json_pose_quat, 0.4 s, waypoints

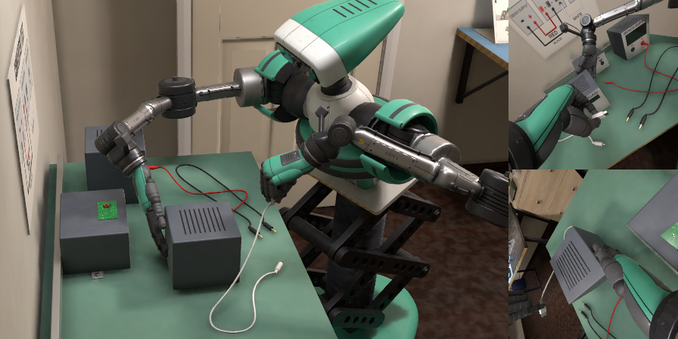R 589 37 892, -75 61 -26, 57 39 -73, 32, tips 56 104 74, 27 145 94, 5 156 98, -17 147 95, -40 122 85. L 450 151 926, -2 -18 -98, -84 54 -9, 0, tips 15 -37 124, 16 -54 125, 6 -45 63, -10 -43 56, -22 -42 50. Base. Camera 1312 1097 1710, -57 -66 -49, -78 63 5
{"right": {"position": [0.589, 0.037, 0.892], "rotation": [0.604, -0.551, -0.573, 0.052], "gripper": 0.032, "thumb": [0.056, 0.104, 0.074], "index": [0.027, 0.145, 0.094], "middle": [0.005, 0.156, 0.098], "ring": [-0.017, 0.147, 0.095], "little": [-0.040, 0.122, 0.085]}, "left": {"position": [0.450, 0.151, 0.926], "rotation": [0.050, 0.473, -0.876, 0.077], "gripper": 0.000, "thumb": [0.015, -0.037, 0.124], "index": [0.016, -0.054, 0.125], "middle": [0.006, -0.045, 0.063], "ring": [-0.010, -0.043, 0.056], "little": [-0.022, -0.042, 0.050]}, "base": [0.000, 0.000, 0.000]}

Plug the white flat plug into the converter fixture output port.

{"right": {"position": [0.564, 0.049, 0.892], "rotation": [0.608, -0.546, -0.573, 0.059], "gripper": 0.019, "index": [0.027, 0.143, 0.098], "middle": [0.005, 0.152, 0.104], "ring": [-0.018, 0.145, 0.098], "little": [-0.040, 0.124, 0.084]}, "left": {"position": [0.449, 0.152, 0.926], "thumb": [0.021, -0.064, 0.112], "index": [0.021, -0.029, 0.112], "ring": [-0.010, -0.042, 0.056], "little": [-0.022, -0.042, 0.051]}}
